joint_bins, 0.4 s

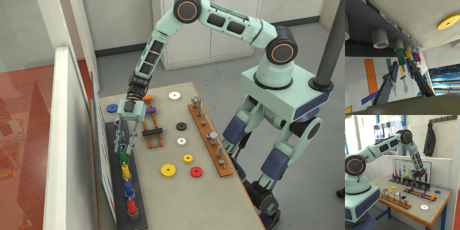R joints 39 61 5 91 82 61 32, 638 -127 98, 64 64 -42, -71 70 0, 31. Torso joints 335. Base. Camera 891 630 946, -39 -63 -67, -83 56 -4

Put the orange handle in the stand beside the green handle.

136 120 121 131 115 137 127 57 128 128 128 128
